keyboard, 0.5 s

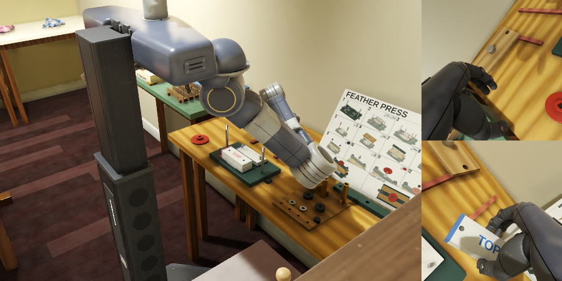R 234 677 1160, 0 100 0, 62 1 79, 41, tips 15 17 124, 24 74 125, 6 74 125, -10 43 56, -22 42 51. L -77 604 1456, 1 100 0, -98 1 -17, 52, tips 15 -13 124, 24 -80 125, 6 -80 125, -10 -40 66, -22 -40 59. Base. Camera 807, -2 51 86, 100 3 0

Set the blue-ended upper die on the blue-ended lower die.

R> a89 f34 w35 e14 x15 L> a1 w1
